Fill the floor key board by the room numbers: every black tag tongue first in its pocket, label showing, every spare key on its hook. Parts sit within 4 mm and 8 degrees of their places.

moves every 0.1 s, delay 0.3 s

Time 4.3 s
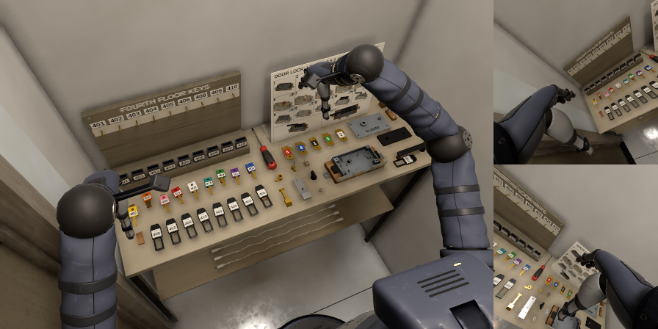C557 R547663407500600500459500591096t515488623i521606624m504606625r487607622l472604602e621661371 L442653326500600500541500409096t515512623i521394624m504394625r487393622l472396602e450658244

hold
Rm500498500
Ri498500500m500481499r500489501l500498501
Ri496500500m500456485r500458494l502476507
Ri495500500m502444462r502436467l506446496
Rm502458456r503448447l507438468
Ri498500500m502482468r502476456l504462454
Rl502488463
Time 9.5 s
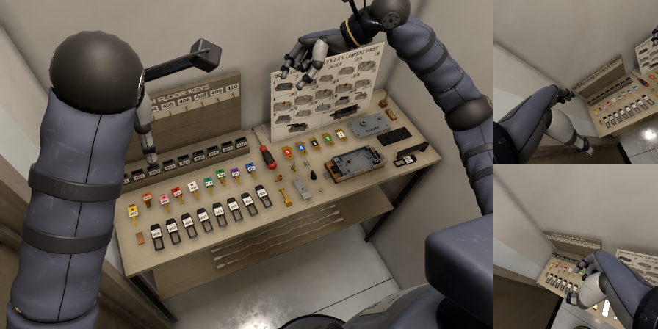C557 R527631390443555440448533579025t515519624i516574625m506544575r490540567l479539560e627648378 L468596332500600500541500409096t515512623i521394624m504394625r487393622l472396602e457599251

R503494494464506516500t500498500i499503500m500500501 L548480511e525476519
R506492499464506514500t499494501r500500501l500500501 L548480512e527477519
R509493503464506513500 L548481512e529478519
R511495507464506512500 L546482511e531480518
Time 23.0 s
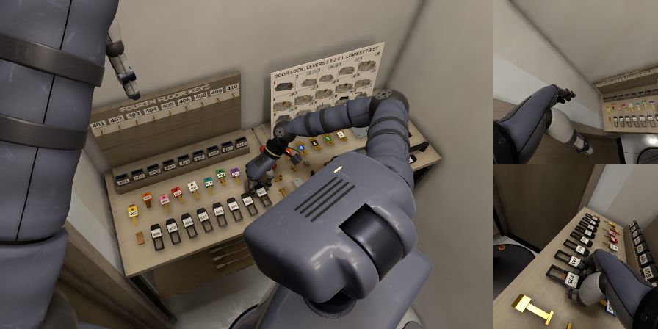C557 R516753392510597478409500459015t515527624i515570625m506544570r490540562l479539557e595663400 L458572334500600500572500431096t515512623i521394624m504394625r487393622l472396602e456574257

R464481504522500510500
R464483504522500510500i501486496m500500497r500501497l500501498
R466485504521500510500
R467485504521500510500m500500497l500501498e488509502
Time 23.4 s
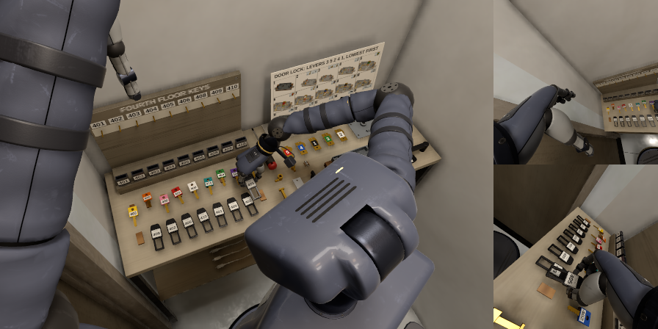C557 R503744396499600505409501459015t515527624i516570625m506544567r490540559l479539554e594657402 L458572334500600500572500431096t515512623i521394624m504394625r487393622l472396602e456574257

R466485504521501510500e489517501
R465485505522501510500t501514496m500501498r500501499l500501499e486522500
R463485507523501510500
R462485507524501511500
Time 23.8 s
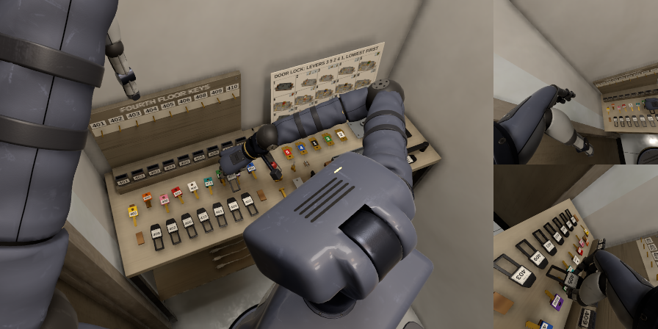C557 R488737398486593535408501460015t515527624i515569625m506544563r490541557l478540552e588660403 L458572334500600500572500431096t515512623i521394624m504394625r487393622l472396602e456574257

R462485507524501511500r499502499l500501499
R462485506524501511500
R462485507524501511500
R465488510524501511500
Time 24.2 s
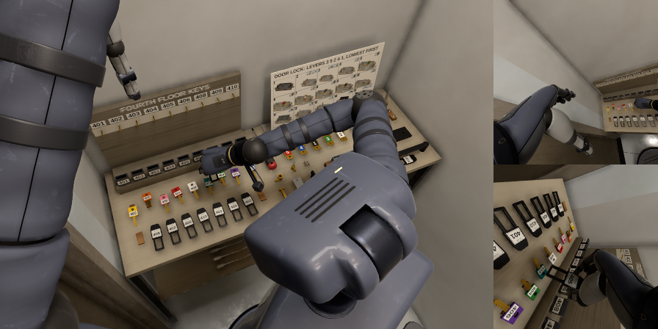C557 R471730402474573564408501461015t515527624i515569625m506545562r490542556l478541551e579670403 L458572334500600500572500431096t515512623i521394624m504394625r487393622l472396602e456574257

R469493516524501510500e476522492
R476499519521501508500e482518492
R485503519516500507500e490515493
R493505515510500504500
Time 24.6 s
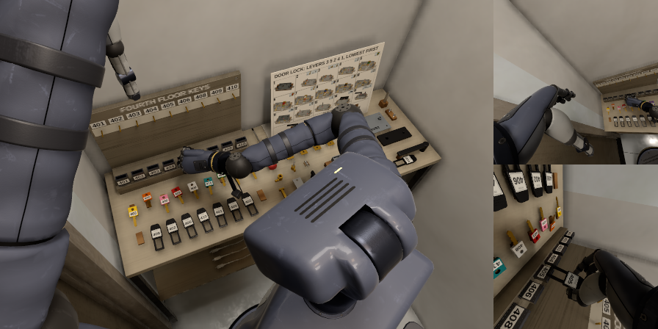C557 R456723408466542584407500463015t515527624i515569625m506545562r490543556l478542550e568680400 L458572334500600500572500431096t515512623i521394624m504394625r487393622l472396602e456574257

R498503508505500502500
hold
R501500500
hold
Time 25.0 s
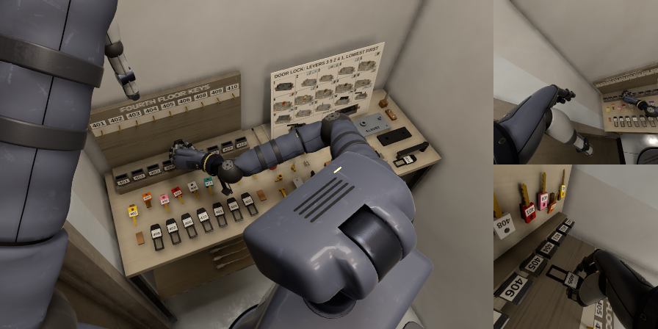C557 R451724414464526590407500463015t515527624i515569625m506545562r490543556l478542550e565684398 L458572334500600500572500431096t515512623i521394624m504394625r487393622l472396602e456574257

R501503500
R502509501499499499500
R502515501
R502519501
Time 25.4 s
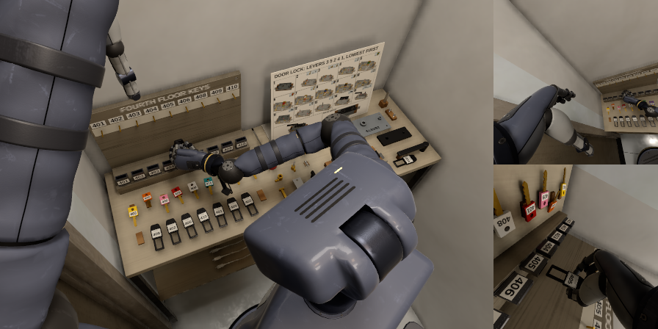C557 R451724414464526590407500463015t515527624i515569625m506545562r490543556l478542550e565685398 L458572334500600500572500431096t515512623i521394624m504394625r487393622l472396602e456574257

R501520500499500500500
R500520500
R500516500
hold
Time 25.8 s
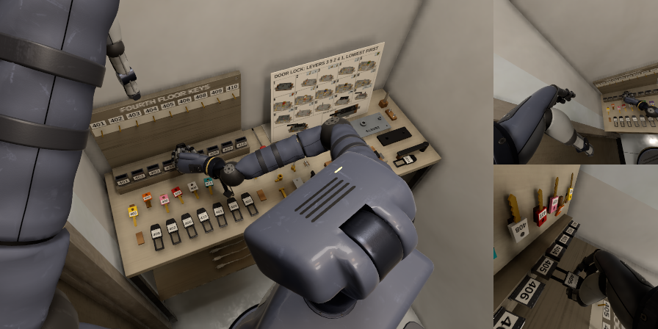C557 R452731414463527589408500462015t515527624i515570625m506545562r490543556l478542550e565688397 L458572334500600500572500431096t515512623i521394624m504394625r487393622l472396602e456574257

R500501500
hold
hold
Rt500507499i501493499
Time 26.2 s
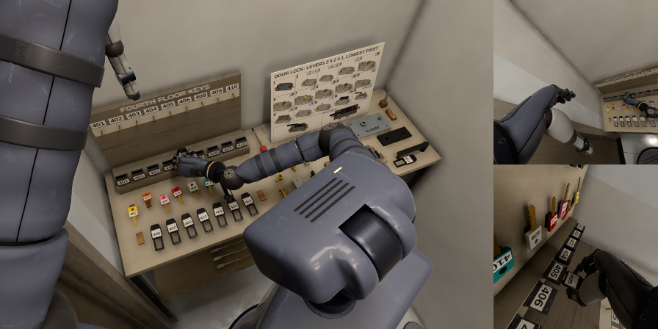C557 R452736414463527589408500462015t515527624i515570625m506545562r490543556l478542550e565690395 L458572334500600500572500431096t515512623i521394624m504394625r487393622l472396602e456574257

Rt501500500i500499500
Rt500498500i500502500
Rt500498500i500503500
Rt500498500i500503500
hold
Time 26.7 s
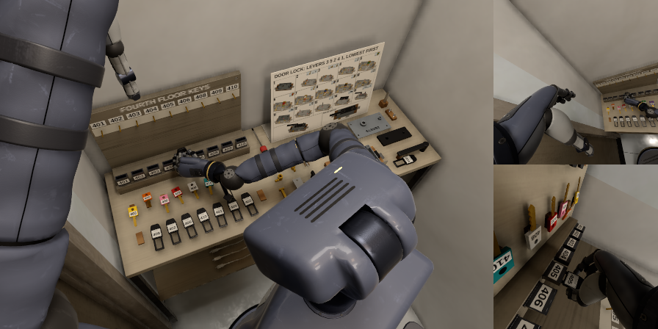C557 R452736414463527589408500462018t515525625i515571625m506545562r490543556l478542550e565690395 L458572334500600500572500431096t515512623i521394624m504394625r487393622l472396602e456574257

Rt500496500i501500500m500499504r500499502l500499501
Rt500497500i500499500m500498507r500498506l501498505
R503500494m500499509r500499504l501498504
R507499485r501497504l501499506
R510499479495500498500m500500505r501498504
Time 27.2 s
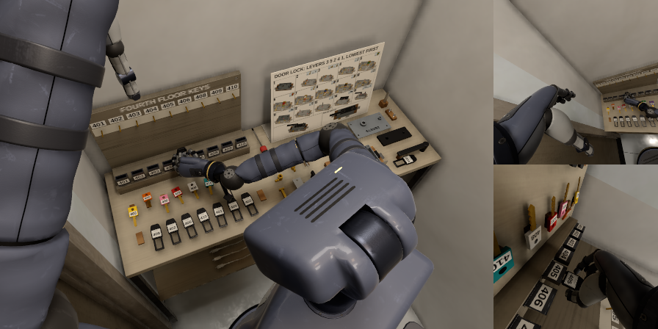C557 R452736414463527589408500462022t515521625i515573625m506544566r490542558l478541552e565690395 L458572334500600500572500431096t515512623i521394624m504394625r487393622l472396602e456574257

R512499479487501495500m500500502l500499504e506489507
R513500482481501493500m500500502r500500502l500500502e506482510
R514501485477501491500r499500502
R514503485475500490500
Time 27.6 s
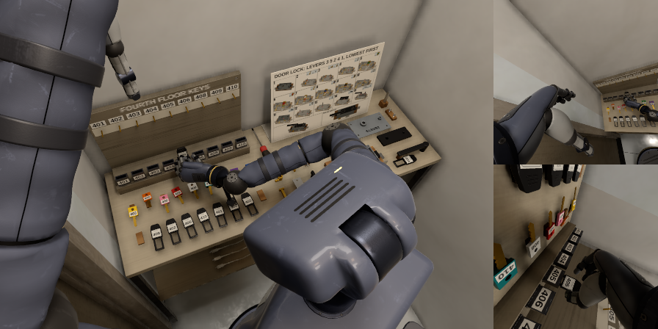C557 R456736407465536586407499462022t515521625i515573625m506543573r491539563l479539558e567689396 L458572334500600500572500431096t515512623i521394624m504394625r487393622l472396602e456574257

R515504485475500490500r500501501
R516504484476501490500r500501501
R517505483475501490500
R517507482475501490500
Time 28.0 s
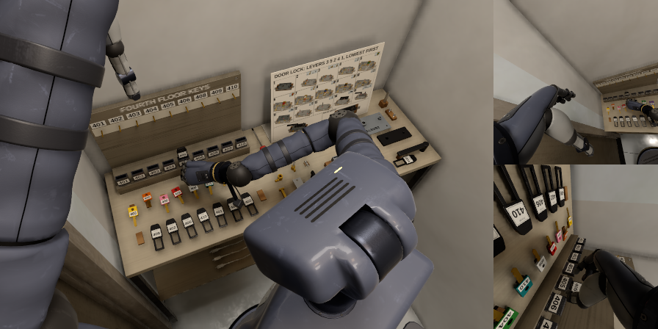C557 R462738399472568568407499463022t515521625i515573625m506543574r490539565l478539559e570680400 L458572334500600500572500431096t515512623i521394624m504394625r487393622l472396602e456574257

R517507483475501490500
R517508483475501490500
R518508483475501490500e499478506
R518508483475501490500e498481505
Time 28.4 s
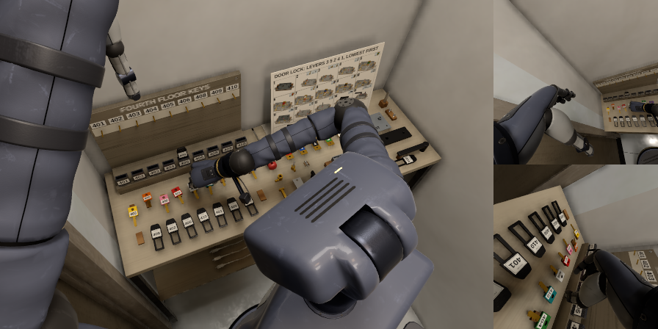C557 R470742390484591539406499465022t515521625i515573625m506543574r490540566l478540559e572672403 L458572334500600500572500431096t515512623i521394624m504394625r487393622l472396602e456574257

R517508484475501490500e498488503
R516509484476501490500e500499500
R515508485478501491500e502507498
R513507487482501493500e503509498
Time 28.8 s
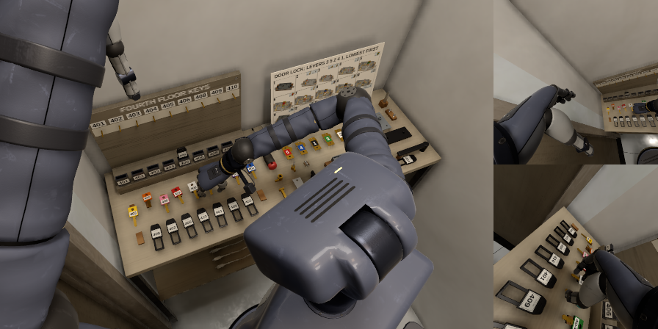C557 R478746382498600504406499466022t515521625i515573625m506543574r490540566l478540559e572665405 L458572334500600500572500431096t515512623i521394624m504394625r487393622l472396602e456574257

R508504491487501495500
R504502495493500497500
hold
R500500499
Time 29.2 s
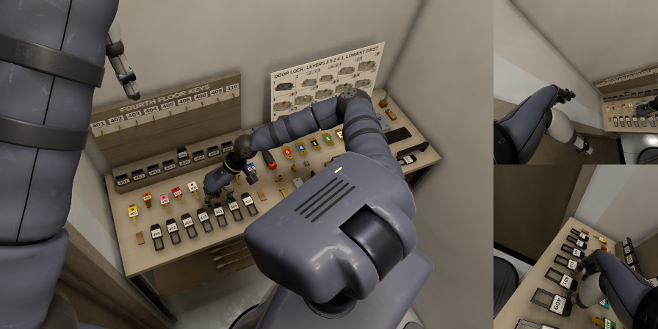C557 R483748376507597478405500468022t515521625i515573625m506543574r490540566l478540559e573668404 L458572334500600500572500431096t515512623i521394624m504394625r487393622l472396602e456574257

hold
hold
hold
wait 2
R494510501
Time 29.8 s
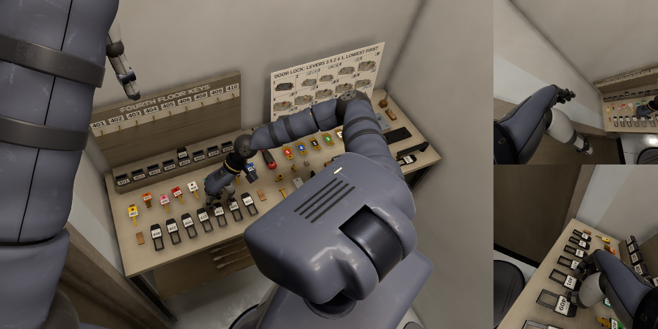C557 R484749375508597476405500468022t515521625i515573625m506543574r490540566l478540559e573668404 L458572334500600500572500431096t515512623i521394624m504394625r487393622l472396602e456574257

R489521501499501500500
R491523501
R496519501
R499511500
hold
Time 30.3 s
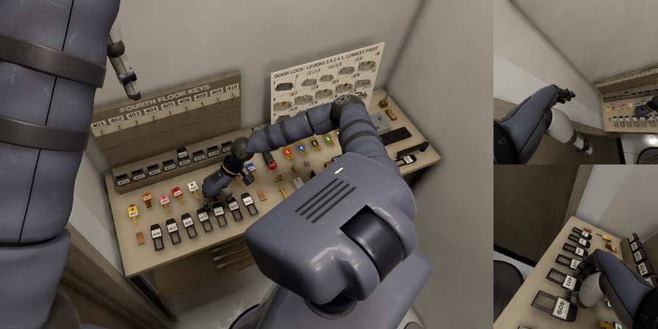C557 R481755375508596475405500468022t515521625i515573625m506543574r490540566l478540559e569673403 L458572334500600500572500431096t515512623i521394624m504394625r487393622l472396602e456574257

hold
hold
Rt500505500i500496500
Rt500506500
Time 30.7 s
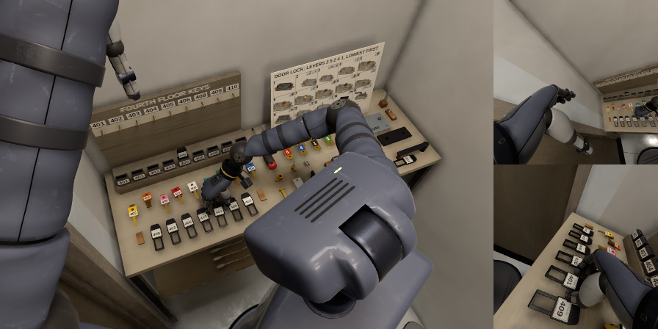C557 R480758375508597475405500468022t515521625i515573625m506543574r490540566l478540559e568675402 L458572334500600500572500431096t515512623i521394624m504394625r487393622l472396602e456574257

Ri500495500
Rt500501500i500499500
Rt500505499i501494499
Rt501511497i502489497m500500497r500500497l501500498
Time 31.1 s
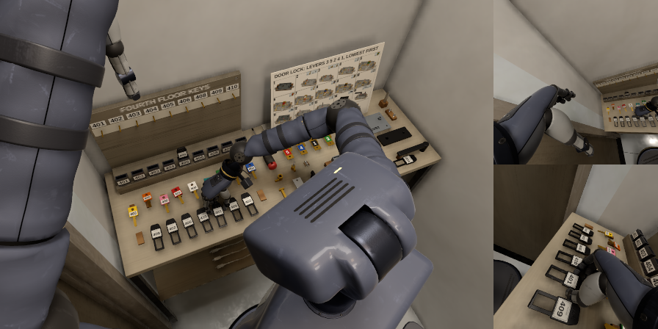C557 R480758376508597475405500468017t515525625i515570626m506543574r490540566l478540559e568675402 L458572334500600500572500431096t515512623i521394624m504394625r487393622l472396602e456574257

R500498500t501515496i502485496
R499488500m500500497r500500497l501500497
R496477501502500501500m500500497r500500497
R484473502509499503500m500500497l501500498e492478506
R471475502516499505500m500500497r500500497l500500498
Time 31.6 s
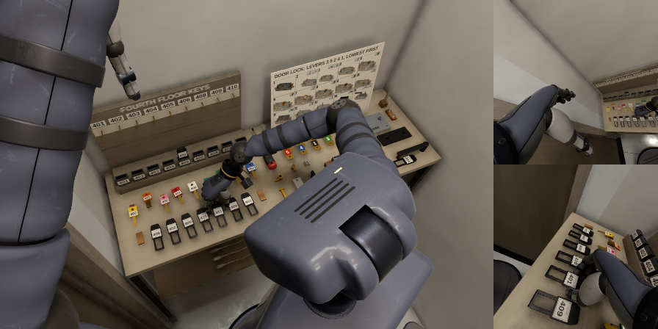C557 R480757376508597475405500468015t515526624i516569625m506543571r490540563l479540557e569674403 L458572334500600500572500431096t515512623i521394624m504394625r487393622l472396602e456574257

R460479502520499507500
R456482502523499509500m500500497r500501497l500500498
R454482503524499510500
R454482504524500510500m500500497r500501498l500501498
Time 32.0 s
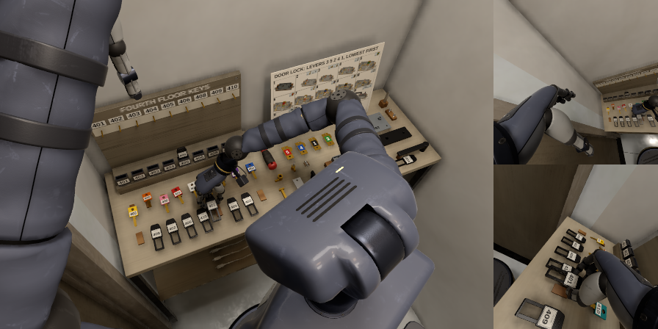C557 R472747377503600491405500468015t515526624i515569625m506543568r490540560l479540555e561665405 L458571334500600500572500431096t515512623i521394624m504394625r487393622l472396602e456574257

R454483504524500510500
R454483504524500510500m500501498r500501498l500501498
R454484504525500510500
R454485504525500509500
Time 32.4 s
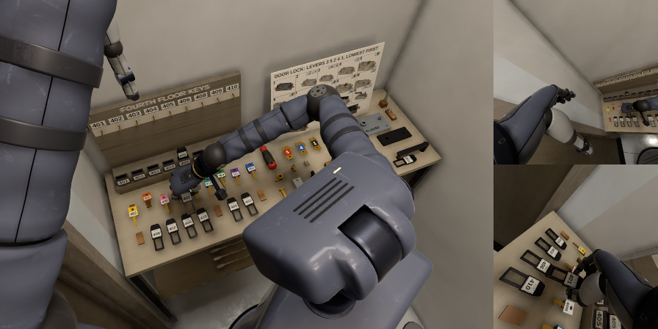C557 R452739380490596526406499466015t515526624i515569625m506543565r490541558l478540553e547665403 L458572334500600500572500431096t515512623i521394624m504394625r487393622l472396602e456574257

R454486505525499509500m500501499r499502499l500501499
R454485505525499510500e464508479
R454486505524500510500e464507476
R455487507524500509500
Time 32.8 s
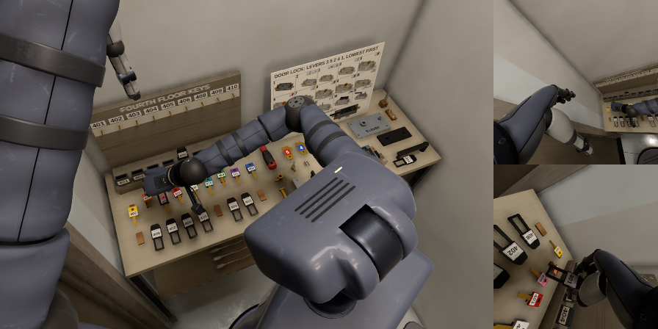C557 R431732384478579557406499465015t515526624i515569625m506544563r490542556l478541551e532670396 L458572334500600500572500431096t515512623i521394624m504394625r487393622l472396602e456574257

R460492512524500509500
R468497516523499509500
R479501519519499507500
R490504518514500504500
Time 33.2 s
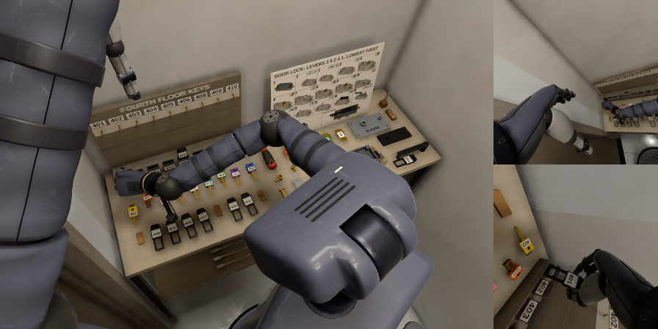C557 R411724387469551580407499464016t515526624i515569625m506545562r490543556l478542550e517673386 L458572334500600500572500431096t515512623i521394624m504394625r487393622l472396602e456574257

R497504512507500502500
hold
R501501501
hold
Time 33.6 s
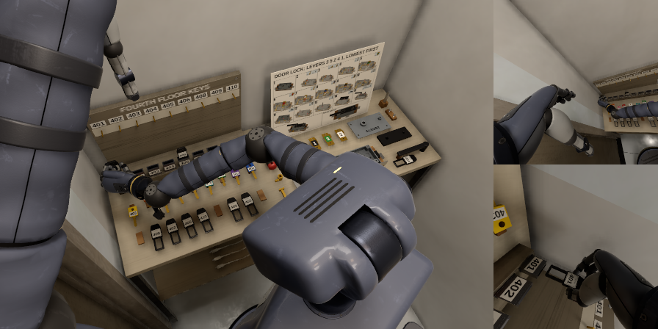C557 R403723395465527590407500463016t515526624i515569625m506545562r490543556l478542550e514677380 L458572334500600500572500431096t515512623i521394624m504394625r487393622l472396602e456574257

hold
hold
R501506501500500501500
R501512501499499502500
R501517500e499508495
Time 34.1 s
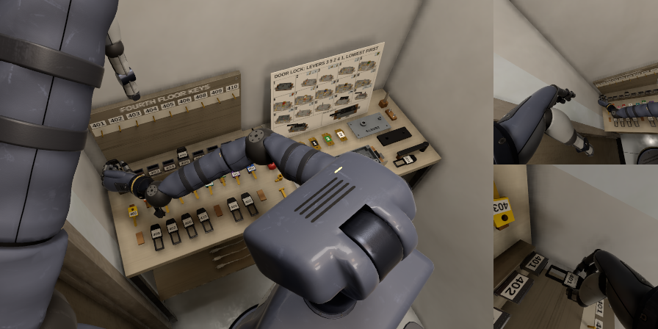C557 R403724395464527590407500463016t515526624i515569625m506545562r490543556l478542550e514677380 L458572334500600500572500431096t515512623i521394624m504394625r487393622l472396602e456574257

R500519500
R500520500
R500519500
R501512500
